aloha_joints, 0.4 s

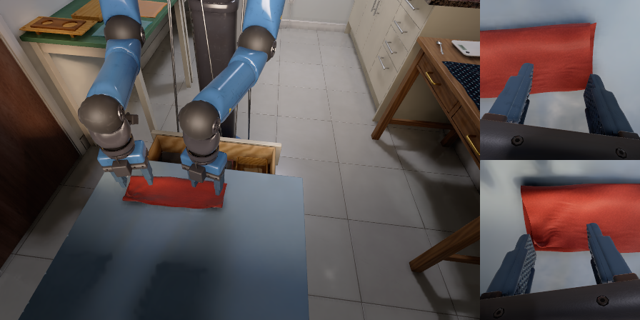R joints -14 19 76 1 -97 0, 529 -97 177, -4 1 -100, -24 97 1, 56. L joints -16 18 78 1 -98 2, 520 86 178, -3 -1 -100, 24 97 -2, 56. Torso joints 757. Base. Camera 892 199 727, -65 -5 -76, -11 99 3
[-0.276, 0.310, 1.363, 0.019, -1.702, 0.034, 0.59, -0.251, 0.328, 1.335, 0.014, -1.696, 0.007, 0.60, 0.757, 0.000, 0.000, 0.000]

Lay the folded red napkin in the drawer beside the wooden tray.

[-0.299, 0.271, 1.400, 0.000, -1.668, 0.291, 0.59, -0.273, 0.296, 1.362, 0.001, -1.662, 0.264, 0.60, 0.757, 0.000, 0.000, 0.000]
